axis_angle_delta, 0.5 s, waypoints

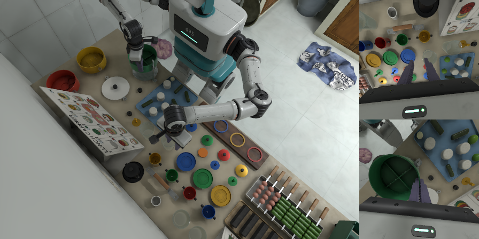R 353 -132 120, 0 -1 -100, 77 64 -1, 3. L 540 280 178, 0 1 -100, 0 -100 -1, 36. Base. Camera 750 466 1045, -32 -26 -91, -69 73 4

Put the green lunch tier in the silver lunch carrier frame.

right position: -0.1 -0.1 -6.1; rotation: -0.63 0.78 0.00 0.3; gripper: 0.0
left position: 0.0 0.0 0.0
base: 0.0 0.0 0.0
